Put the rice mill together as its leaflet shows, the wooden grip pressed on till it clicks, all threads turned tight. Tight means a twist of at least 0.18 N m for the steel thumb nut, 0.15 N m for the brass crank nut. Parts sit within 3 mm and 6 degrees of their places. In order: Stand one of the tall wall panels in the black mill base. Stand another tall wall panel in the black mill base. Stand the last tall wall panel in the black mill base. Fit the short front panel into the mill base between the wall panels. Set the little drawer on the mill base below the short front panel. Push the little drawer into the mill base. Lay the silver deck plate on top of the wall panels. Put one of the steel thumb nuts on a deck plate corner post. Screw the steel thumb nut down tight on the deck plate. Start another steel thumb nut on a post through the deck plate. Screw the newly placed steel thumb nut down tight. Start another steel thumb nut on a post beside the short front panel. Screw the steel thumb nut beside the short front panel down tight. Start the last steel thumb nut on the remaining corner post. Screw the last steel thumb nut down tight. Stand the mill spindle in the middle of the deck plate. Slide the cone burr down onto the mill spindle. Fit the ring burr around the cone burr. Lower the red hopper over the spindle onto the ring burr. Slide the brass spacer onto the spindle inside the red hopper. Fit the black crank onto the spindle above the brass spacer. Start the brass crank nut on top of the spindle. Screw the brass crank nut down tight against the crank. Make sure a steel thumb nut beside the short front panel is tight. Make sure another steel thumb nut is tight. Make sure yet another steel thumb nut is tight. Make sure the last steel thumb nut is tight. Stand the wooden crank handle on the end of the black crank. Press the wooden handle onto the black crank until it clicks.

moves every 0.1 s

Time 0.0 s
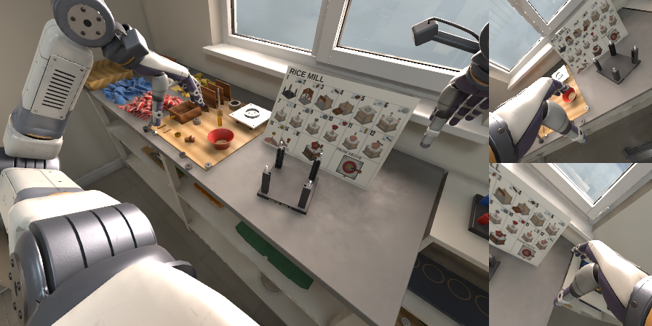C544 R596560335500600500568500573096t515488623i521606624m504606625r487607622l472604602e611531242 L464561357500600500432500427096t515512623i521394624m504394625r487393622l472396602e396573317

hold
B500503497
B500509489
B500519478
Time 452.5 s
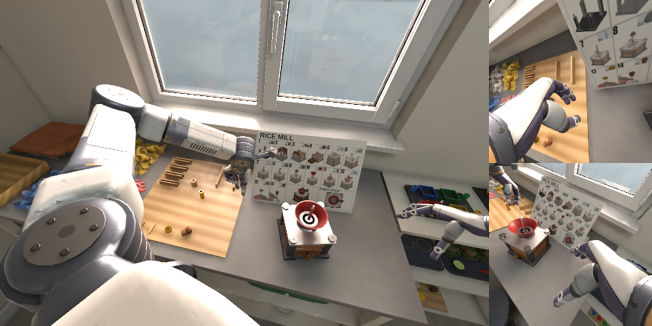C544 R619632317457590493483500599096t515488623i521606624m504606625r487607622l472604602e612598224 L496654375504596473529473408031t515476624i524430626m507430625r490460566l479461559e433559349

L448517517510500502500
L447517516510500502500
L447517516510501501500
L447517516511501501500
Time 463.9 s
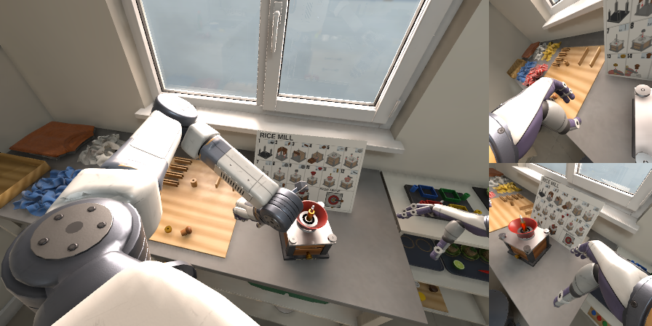C544 R619632317457590493483500599096t515488623i521606624m504606625r487607622l472604602e612598224 L505644336502600505569502427040t515481624i523425625m506425625r490460566l479461560e457568353

L443523494500484500500e437537480
L442521494500485500500e434532474
L441520495500484500500e435523470
L444519497500484500500e440514469
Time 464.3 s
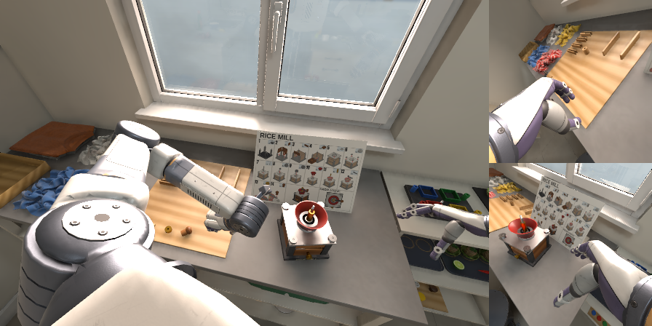C544 R619632317457590493483500599096t515488623i521606624m504606625r487607622l472604602e612598224 L483653334501600505582502443040t515481624i523425625m506425625r490460566l479461560e433580344

L447517498500484500500e447507469
L451515499499485500500e453500471
L455513500499487500500e461496473
L460511501500488500500e467494476
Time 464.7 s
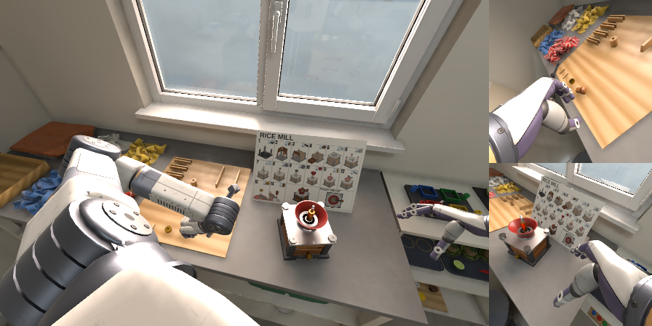C544 R619632317457590493483500599096t515488623i521606624m504606625r487607622l472604602e612598224 L464658334500600504592501461040t515481624i523425625m506425625r490460566l479461560e414580333

L463510501500489500500e471492478
L464509501500489500500e474491479
L463509501500488500500e476489480
L463509502500488500500e478489480
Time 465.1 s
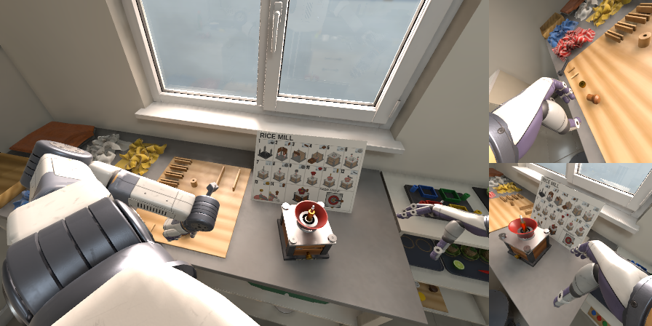C544 R619632317457590493483500599096t515488623i521606624m504606625r487607622l472604602e612598224 L450662334500600504597501475040t515481624i523425625m506425625r490460566l479461560e403577325

L463508502499488500500e480488481
L462507503499488500500e481487481
L462507504500487500500e483487482
L457508505500485500500e480492474
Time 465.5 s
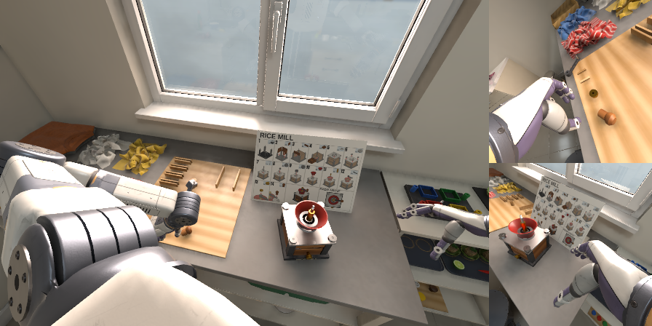C544 R619632317457590493483500599096t515488623i521606624m504606625r487607622l472604602e612598224 L436665335500600503600501491040t515481624i523425625m506425625r490460566l479461560e396572318

L450508507500483500500e475507455
L442508508500481501500e473521438
L438508509500479501500e479530434
L439509509500479500500e490534440
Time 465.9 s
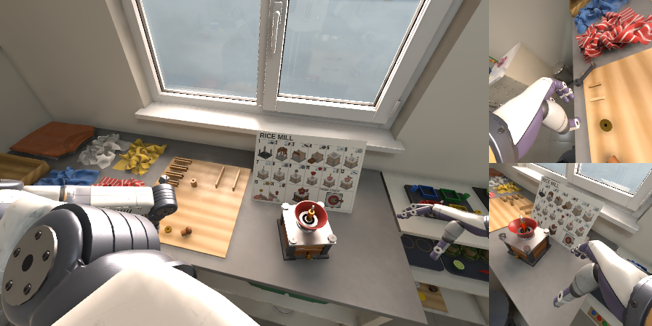C544 R619633317457590493483500599096t515488623i521606624m504606625r487607622l472604602e612598224 L415669339499600503599501515040t515481624i523425625m506425625r490460566l479461560e387577298

L441509509500480500500e499537449
L448508508500482500500e505535461
L460507506500486501500e508529475
L475505504500491501500e507519487
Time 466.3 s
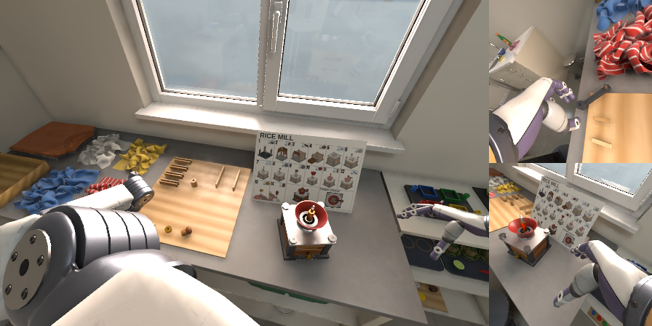C544 R619633317457590493483500599096t515488623i521606624m504606625r487607622l472604602e612598224 L396671341499600501593500537040t515481624i523425625m506425625r490460566l479461560e387590282

L488503502e504510495
hold
hold
hold
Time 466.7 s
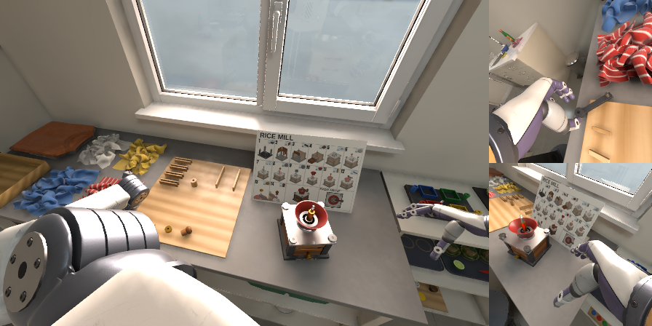C544 R619632317457590493483500599096t515488623i521606624m504606625r487607622l472604602e612598224 L391672342498600501591501542040t515481624i523425625m506425625r490460566l479461560e388592281

hold
hold
L501500501
hold
hold
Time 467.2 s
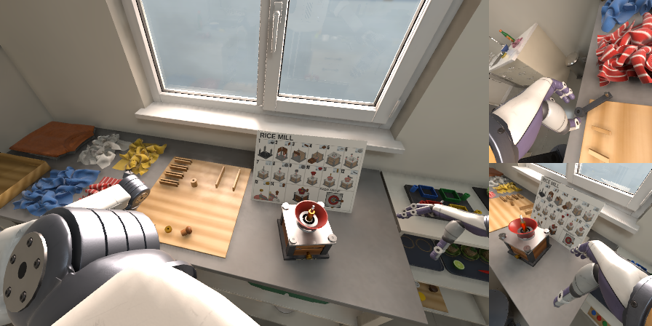C544 R619632317457590493483500599096t515488623i521606624m504606625r487607622l472604602e612598224 L392672342498600501591501542040t515481624i523425625m506425625r490460566l479461560e388592281

hold
L500507499
L500514498
L500519498
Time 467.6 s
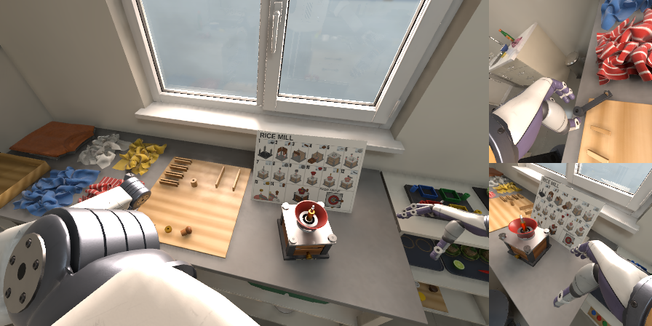C544 R619632317457590493483500599096t515488623i521606624m504606625r487607622l472604602e612598224 L391674342498600501591501542040t515481624i523425625m506425625r490460566l479461560e389593281

L500520499
L500517500
L500513500
L500507500
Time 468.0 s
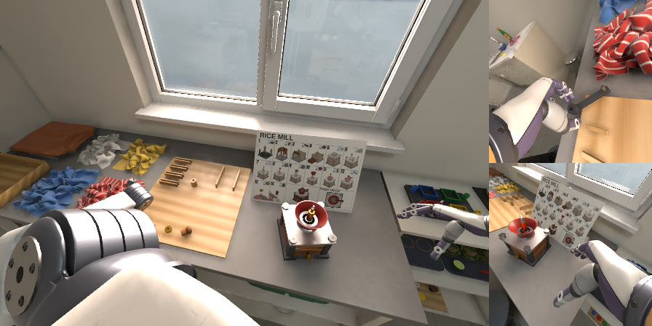C544 R619632317457590493483500599096t515488623i521606624m504606625r487607622l472604602e612598224 L392681341498600501591501542040t515481624i523425625m506425625r490460566l479461560e391597282

hold
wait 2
Lt500495500i500504500m500505500
hold
Lm500505500
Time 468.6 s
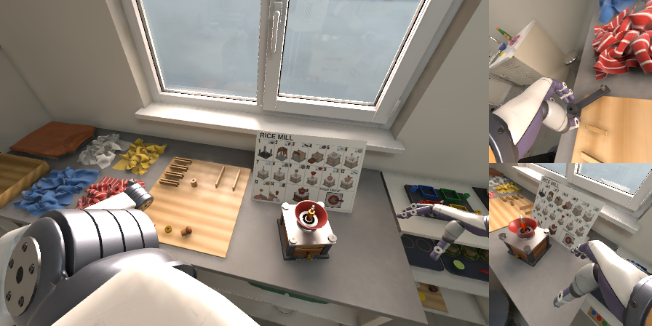C544 R619632317457590493483500599096t515488623i521606624m504606625r487607622l472604602e612598224 L391682341498600501591501542033t515477624i523428625m506429625r490460566l479461560e391597282

Lt500496500i500503500m500505500
Li500503500m500505500
Lt500496500i500503500m500505500
Lt500496500i500503500m500505500
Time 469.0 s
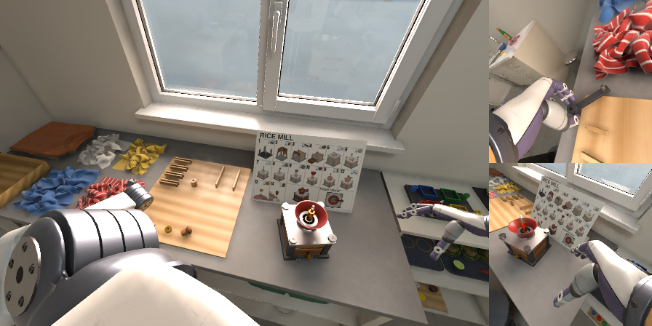C544 R619632317457590493483500599096t515488623i521606624m504606625r487607622l472604602e612598224 L391682341498600501591501542025t515473624i523432625m506435625r490460566l479461560e391597282

Lt500496500i500503500m500505500
Lt500496500i500503500m500505500
Lt500501500i500503501m500500499
Li500503501
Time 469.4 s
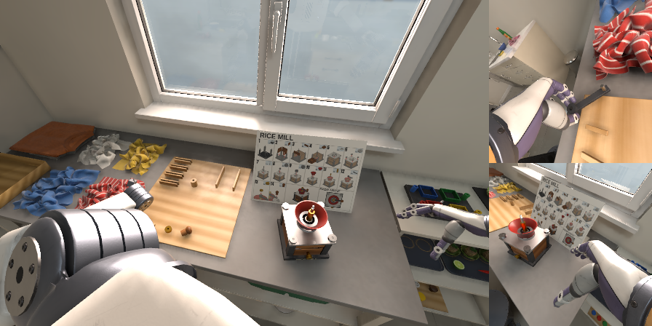C544 R619632317457590493483500599096t515488623i521606624m504606625r487607622l472604602e612598224 L391682341498600501591501542020t515471625i523435625m506438626r490460566l479461560e391597282

Li500504500
Li500506500
Li500506500m500499501
Li500506500
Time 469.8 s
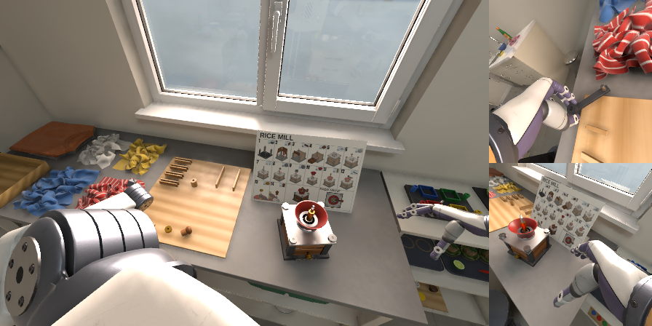C544 R619632317457590493483500599096t515488623i521606624m504606625r487607622l472604602e612598224 L391682341498600501591501542019t515473625i524440626m506437625r490460566l479461560e391597282

Lt500493499i500503499m500502500
Lt501485496i499505497m500506497r500499498l500500498
Lt502481495i499506497m500507497r500500497l501500497
Li499507497m500507497
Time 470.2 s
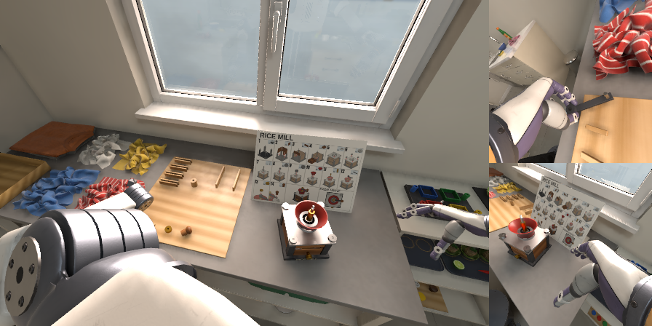C544 R619632317457590493483500599096t515488623i521606624m504606625r487607622l472604602e612598224 L392682341498600501591501542013t515468624i524443625m506438625r490460564l479461558e391597282

Lt501484494i498508497m500509496r500500497l501499497
Lr500500497
Lt501483494i498509497m499511496l500500498
Lr500500497l500500498
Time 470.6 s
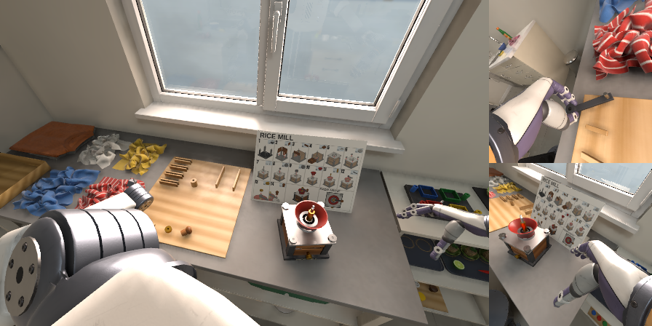C544 R619632317457590493483500599096t515488623i521606624m504606625r487607622l472604602e612598224 L391682341498600501591501542012t515468623i523443625m506438625r491460560l479460555e391597282

L500499500
L500494500m500510496r499499497l500499498
L500490500
L500491500e496493501
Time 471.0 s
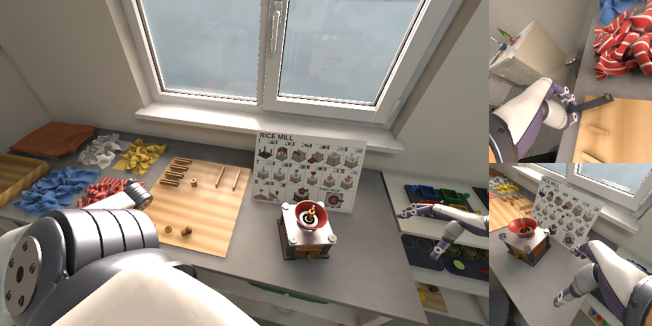C544 R619632317457590493483500599096t515488623i521606624m504606625r487607622l472604602e612598224 L391680341498600501591501542012t515468623i523444625m506438625r490459557l479460552e391596282

L501495499r500499499l500499499
Lt502480493i498509496m499511495
Lt502477492i498510496m499512494r500499499l500499499
Lt503474490i498512495m499514493r500498499
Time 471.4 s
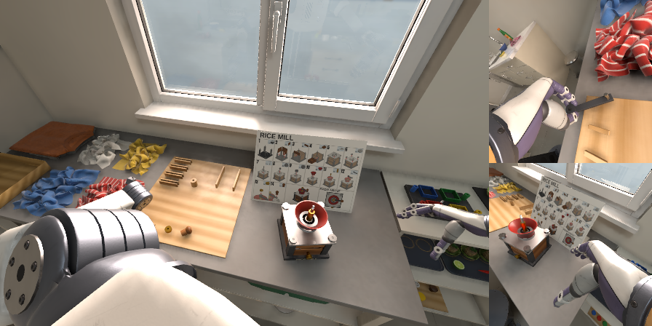C544 R619632317457590493483500599096t515488623i521606624m504606625r487607622l472604602e612598224 L392679341498600501591501542011t515468624i523444625m506439625r490458557l478459551e390595282

L503499503500501500500
L508497507500503500500
L514495510500506500500i497511496
L517495512500508500500
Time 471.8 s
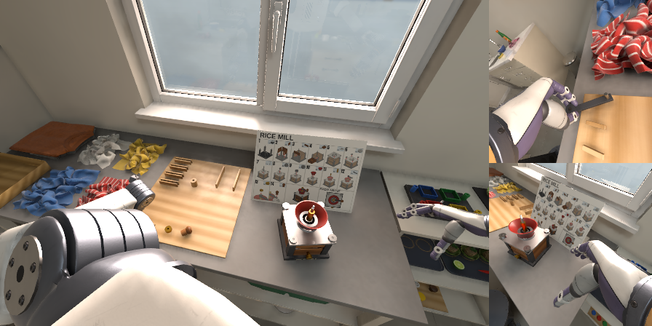C544 R619632317457590493483500599096t515488623i521606624m504606625r487607622l472604602e612598224 L394678343498600501592501538010t515467624i524445625m505439625r490457556l478458551e390595284

L518495512500509500500
L517495512500508500500
L516495511500508500500
L515495511500507499500
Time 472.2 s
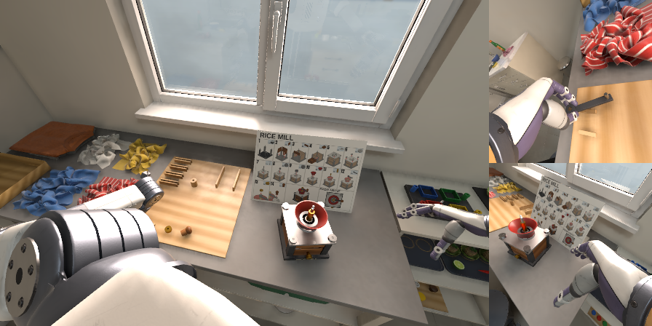C544 R619632317457590493483500599096t515488623i521606624m504606625r487607622l472604602e612598224 L400676347498600501596501529011t515467624i524444625m505439625r490457556l478458551e391595288

L512496508500506499500
hold
L502499501
L500500500
hold
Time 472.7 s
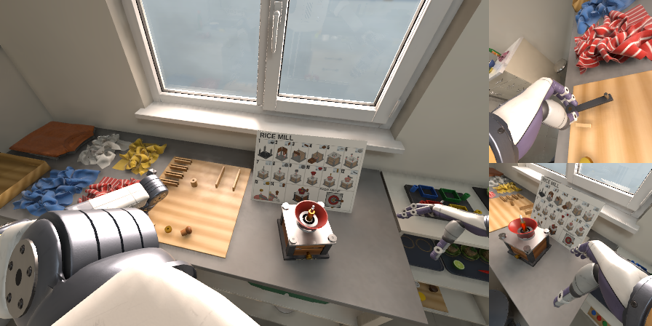C544 R619632317457590493483500599096t515488623i521606624m504606625r487607622l472604602e612598224 L404675350499600501597501523011t515467624i524444625m505439625r490457556l478458551e391595289

L499501500
L497505500501500498500e499498499
L495509501502500497500
L494511501503500496500
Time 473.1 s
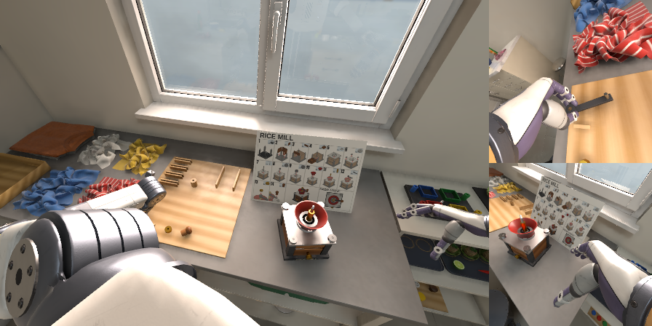C544 R619633317457590493483500599096t515488623i521606624m504606625r487607622l472604602e612598224 L403678350501600503597498523011t515467624i524444625m505439625r490457556l478458551e391595289

L495510501
L497509500502500498500t502475490i498511495
L499507500
hold
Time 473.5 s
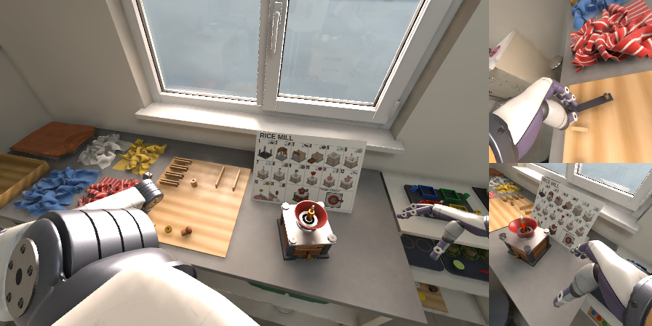C544 R619633317457590493483500599096t515488623i521606624m504606625r487607622l472604602e611598224 L402680351504600505597495523010t515468624i524445624m505439624r490457556l478458551e391596287

hold
L500504500
hold
hold
Lt501486496i499505499m500507498
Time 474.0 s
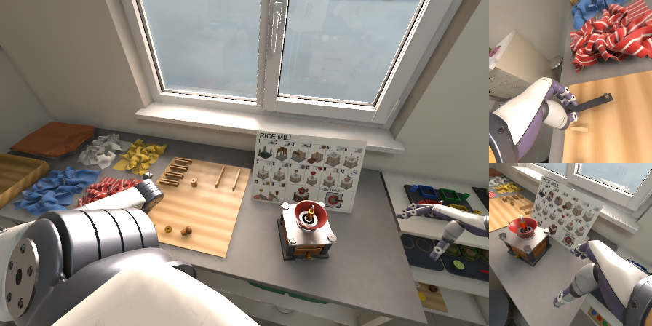C544 R619633317457590493483500599096t515488623i521606624m504606625r487607622l472604602e611598224 L402680351503600505597495523010t515468624i524446624m505439624r490457556l478458551e391596287

Lt499500500i500501500m500501500
Lt500502500i500498500m500498500
Lt500503500i500496500m500496500
Lt500507500i500487500m500490500r500501502l500501501
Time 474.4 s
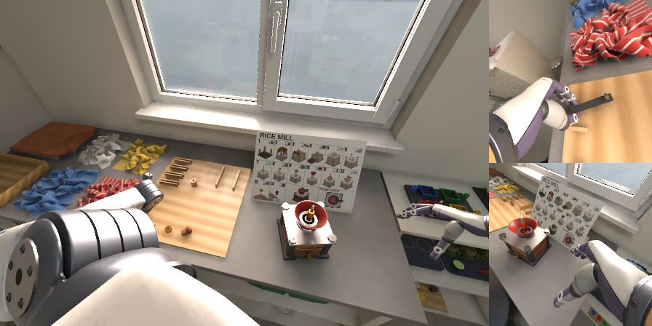C544 R619633317457590493483500599096t515488623i521606624m504606625r487607622l472604602e612598224 L402681351504600505597495523016t515471624i524443625m505437624r490457556l478458551e392596287

L501501500t500508500i500485500m501490501r500503503l500500503
Lt500505500i500490501m501496501r500501505l500501503
Lt500501500r500501503l501502506
Lr500500502
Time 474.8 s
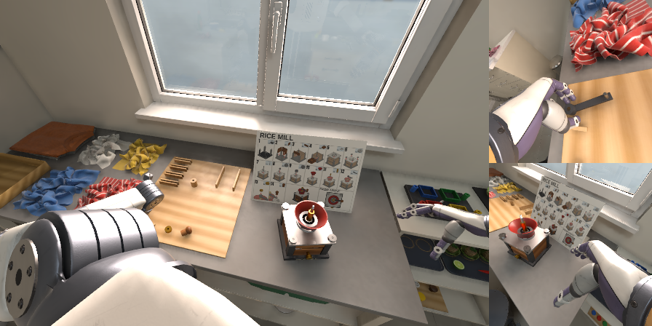C544 R619632317457590493483500599096t515488623i521606624m504606625r487607622l472604602e612598224 L402681351504600505597495523033t515478624i524430626m506429625r490459560l478460555e392596287

Lr500500502l500500503
Lr500500502l500500502
Lr500500502
Lr500500502
Lr500500502
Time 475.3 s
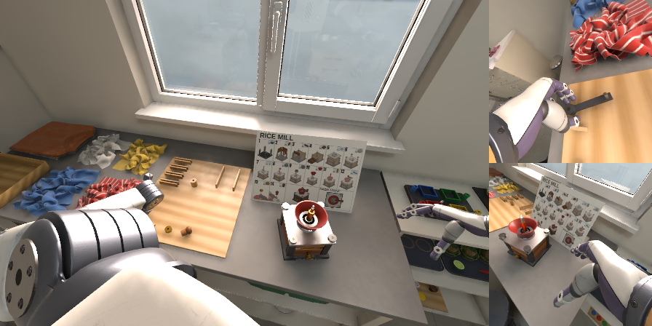C544 R619632317457590493483500599096t515488623i521606624m504606625r487607622l472604602e612598224 L402681350504600505597495523032t515477624i524430626m506430625r490459564l478461559e392596287

Lr500500502
L500500500499499501500
L501499499497497502500r500501501
L501499498496496502500
L501499498496496502500
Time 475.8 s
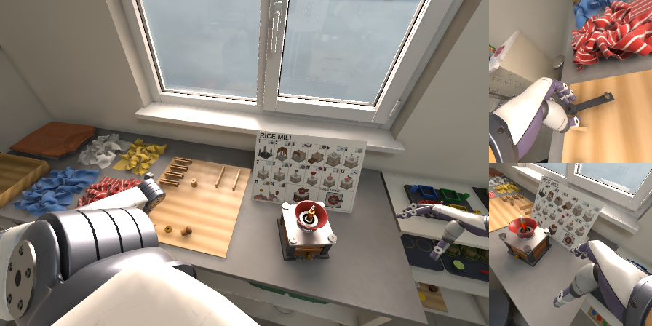C544 R619632317457590493483500599096t515488623i521606624m504606625r487607622l472604602e612598224 L402681350502600503597497525032t515477624i524430626m506430625r490460566l478461559e393597289

L501499498497497502500
hold
hold
hold
Lt500495500i499506500m500505500
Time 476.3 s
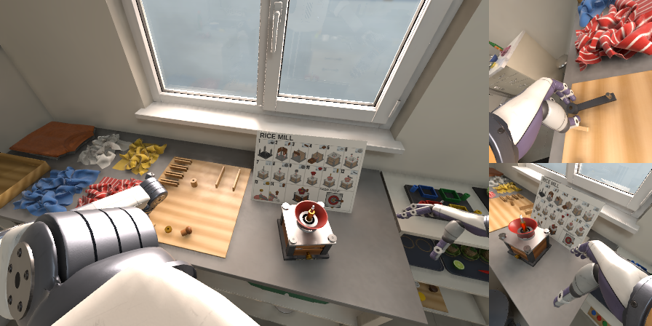C544 R619632317457590493483500599096t515488623i521606624m504606625r487607622l472604602e612598224 L402681349500600500596500528032t515477624i524430626m506430625r490460566l478461559e393598290

hold
Lt500495500i500506500m500505500
Lt500496500i500505500m500505500
Lt500496500m500504500
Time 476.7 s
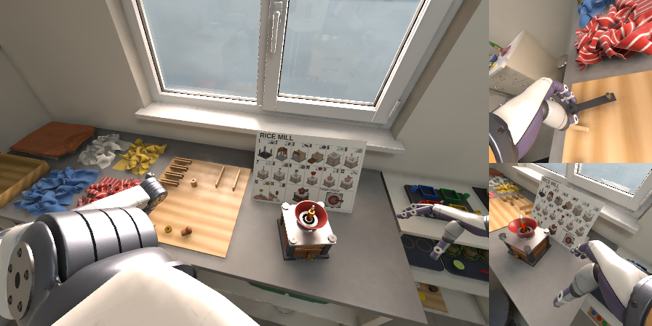C544 R619633317457590493483500599096t515488623i521606624m504606625r487607622l472604602e612598224 L402681349500600500596500528020t515471624i524437626m506436626r490460566l478461559e393598290

Lt500496500
Lt500495498i499504498m500503498
Lt501484494i499509496m500508496r500499498l501500498
Lt502476491i498513495m499512494r500500497
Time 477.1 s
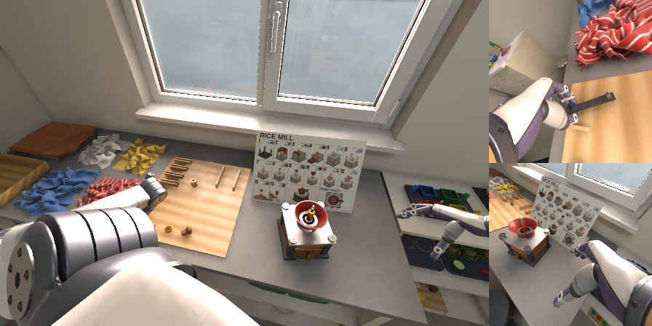C544 R619633317457590493483500599096t515488623i521606624m504606625r487607622l472604602e612598224 L402681349500600500596500528015t515469624i523440625m506439625r490460565l479461559e393598290

Lt503474490m499512495l501499497
Lt503473489i498513495m499513494r500500497
Lt503473489m500514494r500500497l500500498
Li497513495r500500497l500500498
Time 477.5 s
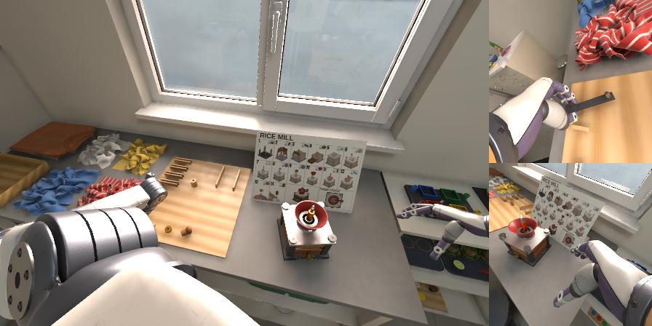C544 R619633317457590493483500599096t515488623i521606624m504606625r487607622l472604602e612598224 L402681349500600500596500528012t515467623i524441624m505439625r490460561l479460556e393598290

Lt503475490i497512496m500514494r500500497l500500498
L500499500t502478492i498511497m500512495l500499498
L500495500t502480493i498510497m500511495r500499497l500499498
L500492500t502483494i498508497m500509496l500499498
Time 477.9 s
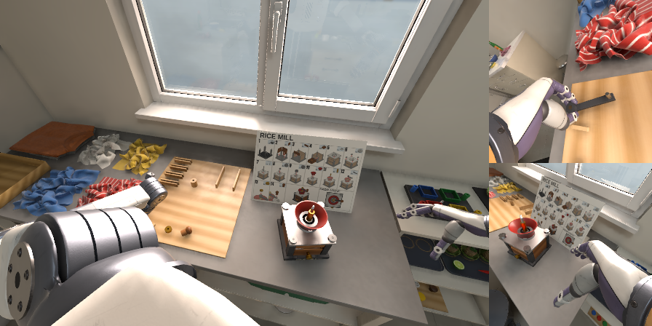C544 R619633317457590493483500599096t515488623i521606624m504606625r487607622l472604602e612598224 L402680349500600500596500528013t515468624i524441625m507439625r491460558l479459553e393597290

L500491500t501486496i498507498m499508497l500499498
L499492500t501488496i499506498m499507497r499499499
Lt501489497i499505498
L500498500t501489497r499498499
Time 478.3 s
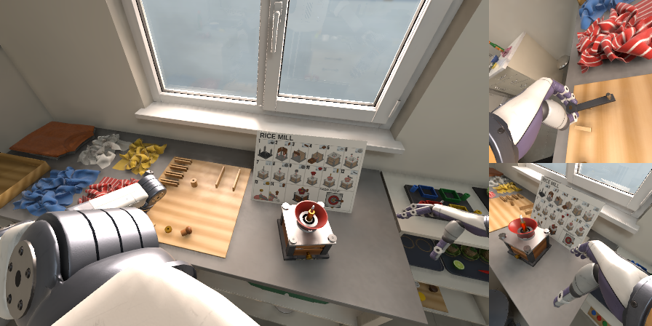C544 R619632317457590493483500599096t515488623i521606624m504606625r487607622l472604602e612598224 L402677349500600500596500528014t515468624i524441625m506439625r490459556l478458551e392596289

Lt501488496
Lt501484495i498507498m500508497
L501499501t502481494i498508498m500509497
L508497505501504500500t502480493i498509497m500510496
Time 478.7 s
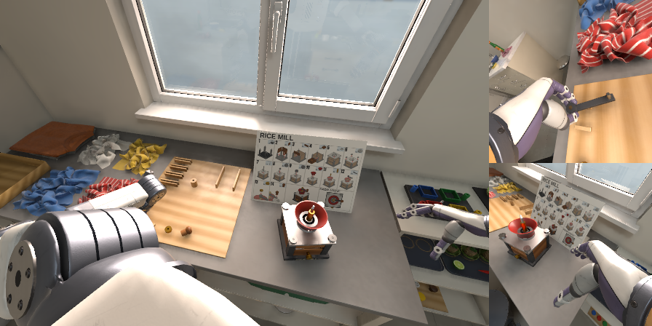C544 R619633317457590493483500599096t515488623i521606624m504606625r487607622l472604602e612598224 L402677349500600500596500528013t515468624i523441625m506439625r490457556l478458551e392596289

L516495510500509500500e501496511
L523494514500513499500t501483495m500510496e502495516
L526493516500514499500t501485495i499508497m500509496e503495518
L527492517500514499500t501486496i499507498m500508497
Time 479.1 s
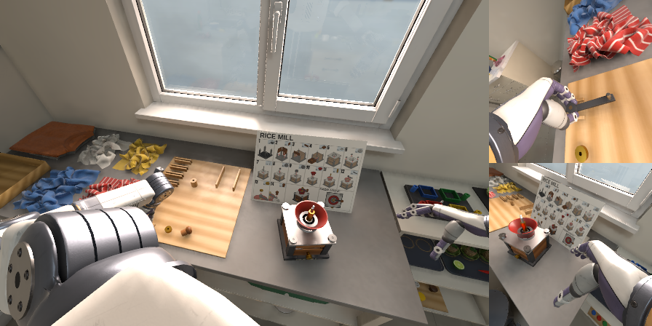C544 R619633317457590493483500599096t515488623i521606624m504606625r487607622l472604602e612598224 L410675354501600500599499514013t515468624i524441625m506439625r490457556l478458551e393595294

L527492517500514499500t501487496i499505498m500506497
L524493515500513499500t500488496m500506498
L519495512500510499500t500490497i499504498m500505498
L512496507500506499500t500489497i499505498m500506498
